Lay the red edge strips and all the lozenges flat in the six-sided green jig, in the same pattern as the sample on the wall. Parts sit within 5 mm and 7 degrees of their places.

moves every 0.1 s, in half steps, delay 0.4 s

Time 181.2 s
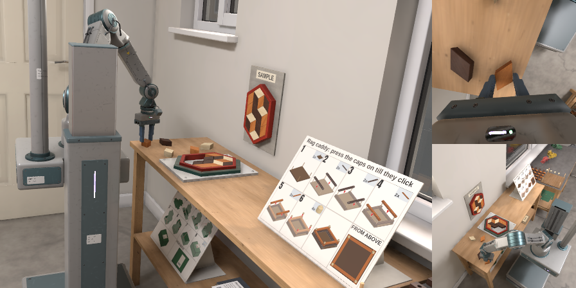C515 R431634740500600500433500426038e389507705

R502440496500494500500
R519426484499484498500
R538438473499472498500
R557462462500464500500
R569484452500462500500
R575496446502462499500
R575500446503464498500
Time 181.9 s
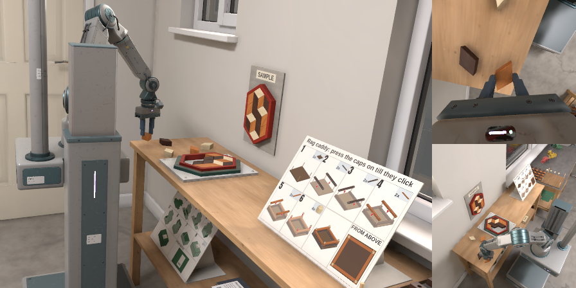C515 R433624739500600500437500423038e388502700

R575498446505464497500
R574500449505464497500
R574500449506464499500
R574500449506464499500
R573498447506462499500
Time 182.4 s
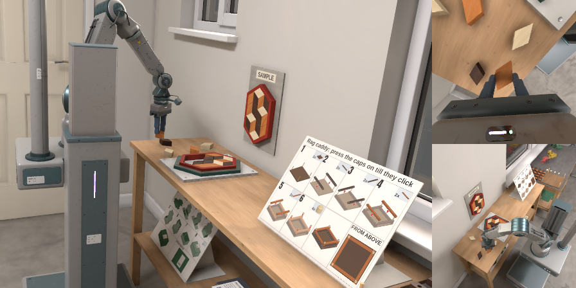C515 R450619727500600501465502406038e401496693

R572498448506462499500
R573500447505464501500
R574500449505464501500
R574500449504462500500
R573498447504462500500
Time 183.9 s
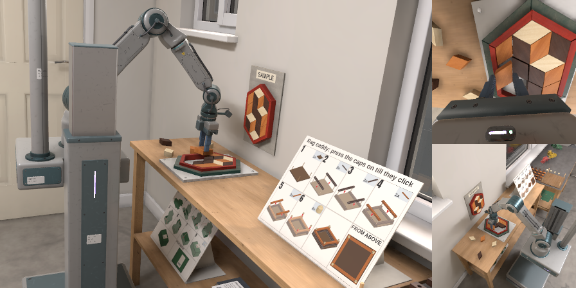C515 R499623692494599510548512413038e444502673

R502504499
R503508501500498500500
R503510501
R500510500
R502506499
R503504498
R502504499496500498500
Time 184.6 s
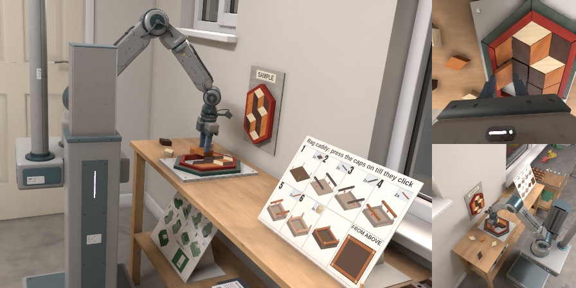C515 R499624693494599510549511413038e444502673

R500506500492500495500
R499508503491500493500
R501508502492500495500
R501506502494500497500
R501506502494500497500
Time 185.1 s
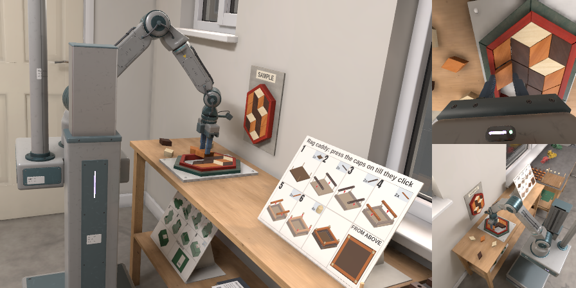C515 R500626692495600508549510413038e445503673

R501508502
R501508502496500498500
R501508502
R501508502497500499508
R502508499
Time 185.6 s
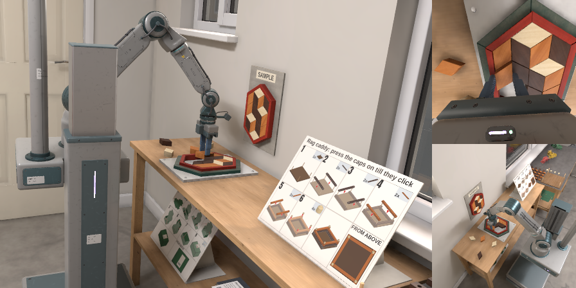C515 R500628693499600502549502413038e443504678

R500506500500500500510
R500502500500500500507
hold
hold
hold
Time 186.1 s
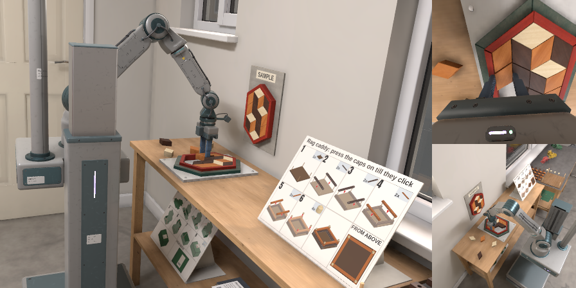C515 R501630693500600500549500413048e443506680

hold
hold
hold
hold
R500488500
R500476507500500500512
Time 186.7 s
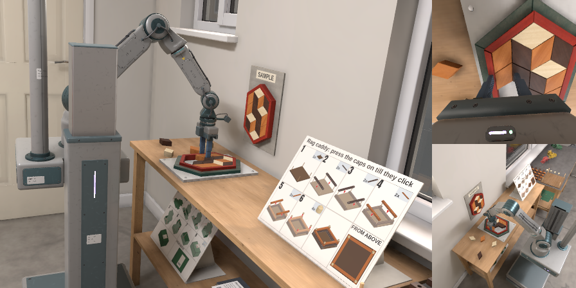C515 R500630693500600500549500413045e443506680

R501470537500506500500
R500472572500512500500
R501484599500516500500
R502494610500518500500
R503500615500520500500
R503500615500520500500
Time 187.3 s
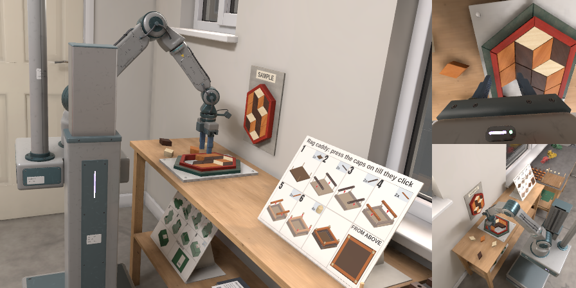C515 R501625698500600500546500411057e441505681

R503500615500520500500
R503500612502520499500
R503508607502518499500
R500516595500516500500
R500530563501512502500
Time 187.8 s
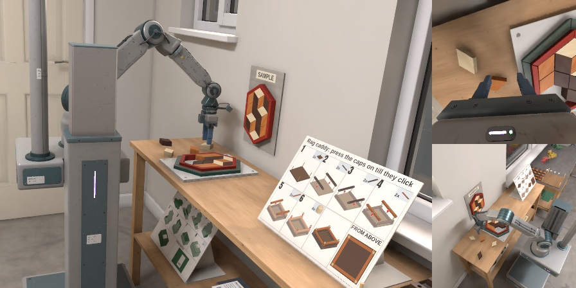C515 R501624726500600500531500405057e437513694

R500538528503508501500
R503528505502504499500
hold
R500500500
hold
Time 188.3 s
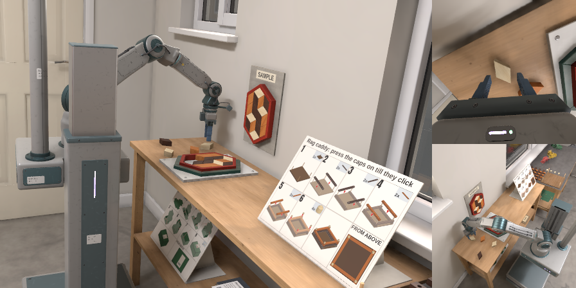C515 R501628749500600500517500402057e437527706

hold
R498504501
R497508499500498500500
R499510498
R499510498
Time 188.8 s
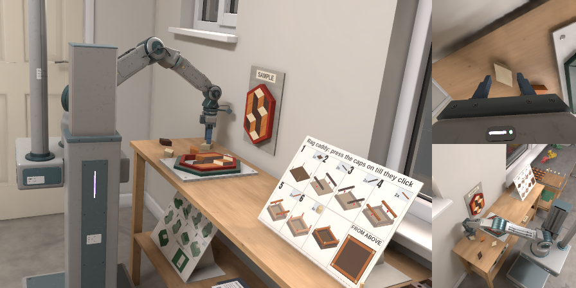C515 R501631749500600500516500401057e437530707

R500510500
R500510500
hold
hold
R500500500500500500472
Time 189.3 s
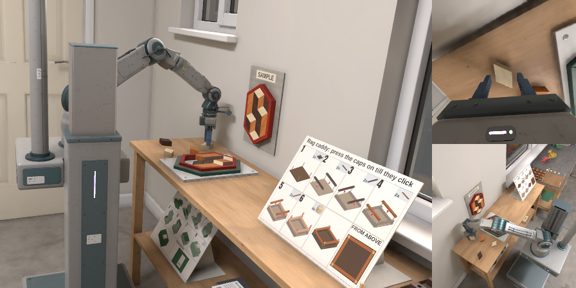C515 R501633749500600500517500401057e438530707

hold
hold
hold
hold
hold
